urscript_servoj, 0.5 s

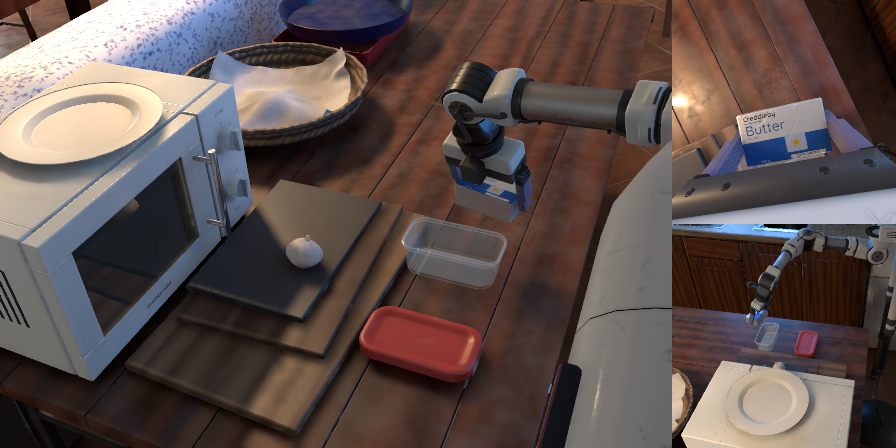R joints -8 103 -101 74 -95 86 95, 758 408 908, 35 -10 -93, -23 -97 2, 100. Torso joints 594. Camera -158 212 1561, 70 37 -61, 42 -91 -6
servoj([-0.1385, 1.8018, -1.7661, 1.2958, -1.6627, 1.4965, 1.6632])
rq_move(23)
set_torso([0.594])

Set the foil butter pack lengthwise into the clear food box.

servoj([-0.1705, 1.7867, -1.7604, 1.4156, -1.6907, 1.4381, 1.6003])
rq_move(37)
